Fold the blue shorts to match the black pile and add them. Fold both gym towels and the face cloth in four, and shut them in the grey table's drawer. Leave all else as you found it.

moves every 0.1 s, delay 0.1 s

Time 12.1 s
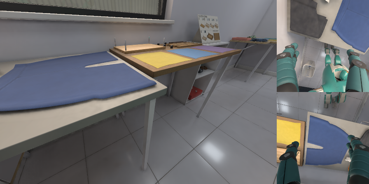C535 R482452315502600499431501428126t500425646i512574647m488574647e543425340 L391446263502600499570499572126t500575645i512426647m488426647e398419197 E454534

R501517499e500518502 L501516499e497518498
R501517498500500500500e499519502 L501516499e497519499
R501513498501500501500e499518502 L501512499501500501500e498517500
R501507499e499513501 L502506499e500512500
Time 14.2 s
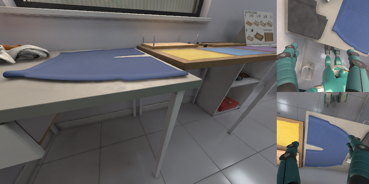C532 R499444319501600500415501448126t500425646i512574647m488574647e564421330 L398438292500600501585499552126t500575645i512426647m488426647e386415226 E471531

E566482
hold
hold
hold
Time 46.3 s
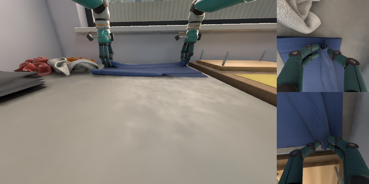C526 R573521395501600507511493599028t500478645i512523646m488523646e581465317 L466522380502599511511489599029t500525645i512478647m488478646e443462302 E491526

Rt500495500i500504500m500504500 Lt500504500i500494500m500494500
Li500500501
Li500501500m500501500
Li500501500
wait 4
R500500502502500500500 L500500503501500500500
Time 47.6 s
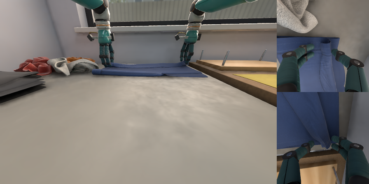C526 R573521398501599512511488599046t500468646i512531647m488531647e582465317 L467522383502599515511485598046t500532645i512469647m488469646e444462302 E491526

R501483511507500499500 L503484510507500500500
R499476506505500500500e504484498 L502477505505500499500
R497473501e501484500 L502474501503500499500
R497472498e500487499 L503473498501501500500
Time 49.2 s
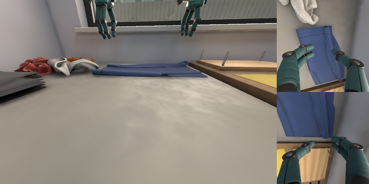C526 R565487388502599515496485599046t500468646i512531647m488531647e591449312 L474490373502598518526482595046t500532645i512469647m488469646e435441298 E491526

R498498498499499500500 L501499497499501500500
R500500500
hold
Rt500499500i500501500m500501500 Lt500501500i500498500m500499500
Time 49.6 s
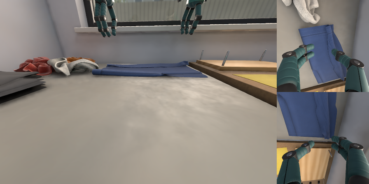C526 R564486386501599514494486599046t500468646i512531647m488531647e591448311 L474489371501599517528484595046t500532645i512469647m488469646e435440298 E491526

R499500499500498500500t500491500i500509500m500509500 L500500500501501500500t500510500i500490500m500490500
R499500498501497499500t500483500i500517500m500517500 L500500500501503501500t500517500i500483500m500483500
R498500496502494498500 L500500500502506503500
R498500495502492497500e508496495 L501500500503508504500m500490500
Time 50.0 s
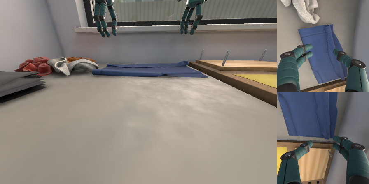C526 R564486386502599515492486599059t500461646i512537647m488537647e592448311 L474489371501598518530483594061t500540645i512462647m488462646e435440297 E491526

R497501494502490497500 L501500500504510505500e497493497
R496501493502488496500 L501501499504512506500
R496501492502486496500 L502500499504513506500
R496502492503486496500 L502502499504513506500
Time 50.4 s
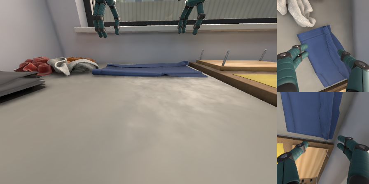C526 R563486383504598518476483596079t500452646i512547647m488547647e596447309 L475488371497597523545481587080t500549645i512453647m488452646e433438297 E491526

R497501493503486496500 L502501500505514506500
R496502493503486496500 L501502499505514507500
R496502493503487496500 L501502499505513507500
R496503493503487496500 L502502499504513506500
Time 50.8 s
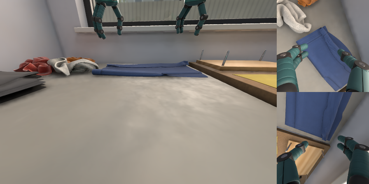C526 R561487380506597524456481588079t500451646i512547647m488547647e600448307 L475489371493595531563480575080t500549645i512452647m488452646e431437296 E491526

R496503494502487496500 L503503500504514506500
R495504494502486496500 L502503500505514506500
R495504494503486496500 L502503499505513506500
R496504494503487496500 L502504498504513506500
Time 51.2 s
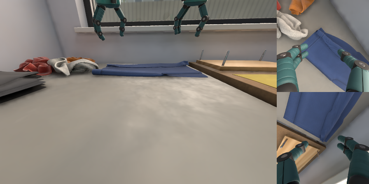C526 R559488377506596529438481576079t500451646i512547647m488547647e603448305 L476490371491592539579482559080t500549645i512452647m488452646e428436295 E491526

R496505494503487496500 L503505499504513507500
R495506494503486496500 L503505500505513507500
R494506495503486496500 L504505499505514506500
R494507495502487496500 L503506499504514506500
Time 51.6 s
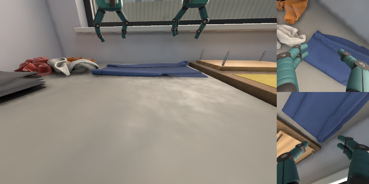C526 R557490375505594534423482561079t500451646i512547647m488547647e607449303 L477492371491588547590488541080t500549645i512452647m488452646e426436294 E491526

R494508495502487496500 L503508499504513506500
R494509495503486496500 L504509499505513506500
R493510495503486496500 L505510499505514507500
R493512495503487495500e503501498 L505512499504514507500
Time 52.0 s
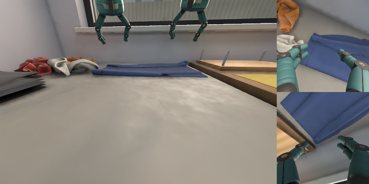C526 R554494373504592539411485543079t500451646i512547647m488547647e609450302 L479495370493584555597494521080t500549645i512452647m488452646e424436294 E491526

R491516496503487496500e502502499 L506515499504513506500
R490519496503486496500 L507517499505513506500
R489525496502487496500 L509522499505512506500
R487530498502489497500 L511527498504511505500e505509505
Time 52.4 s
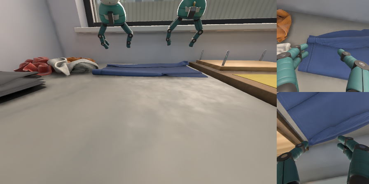C526 R551500371501590544403490523079t500451646i512547647m488548647e610452301 L482501370497579561600503501080t500549645i512452647m488452646e422438294 E491526

R486535500502492498500 L512532499502508503500
R486535501501496499500 L512533500501504502500
R490533502500498499500 L509532501
R493529503 L507528502
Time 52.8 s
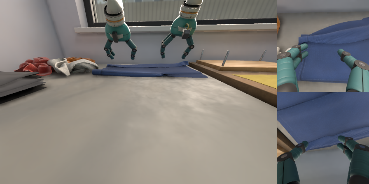C526 R545514371499589546401493511079t500451646i512547647m488548647e609458303 L487514370500576564599509490080t500549645i512452647m488452646e425444297 E491526

R496523503 L505522502
R497517503 L503517501
R498510502 L502510501
R499504500
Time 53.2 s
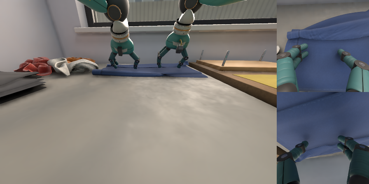C526 R543525372499589546401493511079t500451646i512547647m488548647e606463305 L489524370500576565599509490080t500549645i512452647m488452646e429451299 E491526

L500500500
L500500499500501500500
hold
hold
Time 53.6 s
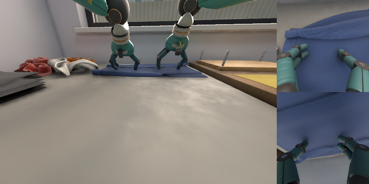C526 R542526372499589546401493511079t500451646i512547647m488548647e606464306 L489525370500576565599509489080t500549645i512452647m488452646e429451299 E491526

R500500502 L500500502
R500500505500501500500 L500500503
R501500508 L500501505
R501499510 L501501508
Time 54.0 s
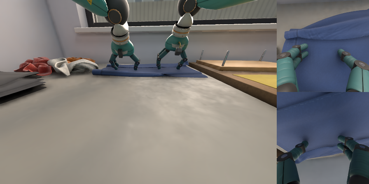C526 R542526373499589546401493511079t500451646i512547647m488548647e606464306 L489525371500576565599509489080t500549645i512452647m488452646e429452299 E491526

R501499512e495497503 L502500510
R502500515 L502500512
R502500517 L501500513
R502500517 L501500514
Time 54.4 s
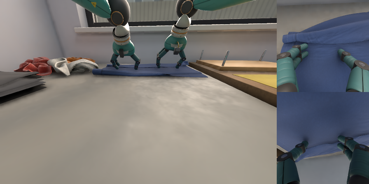C526 R543525378499589546401493511079t500451646i512547647m488548647e603463307 L490526375500576565599509489080t500549645i512452647m488452646e431453300 E491526

R502500517 L501500514
R502500517 L501500514
R502500517 L501500514t500500501e510502502
R502499517 L502501513
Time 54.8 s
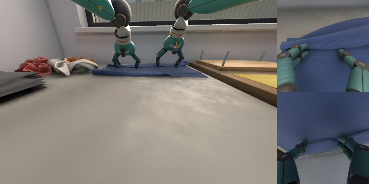C526 R544526385499589545401493511079t500451646i512547647m488548647e600465309 L490525381500576565599509489080t500549645i512452647m488452646e434455301 E491526

R502499517 L502500514
R502499518 L501500514
R501501517 L501501514
R502500517 L501500514t500500499
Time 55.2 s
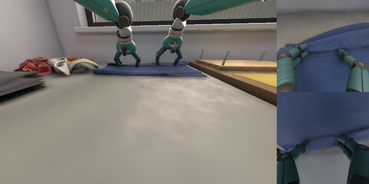C526 R545525393499589545401493511079t500451646i512547647m488548647e596466312 L491525387500576565599509489080t500549646i512452647m488452646e438456302 E491526

R502500517 L502500515
R502500517 L501501515
R502500517 L502501515
R502500517 L502500515
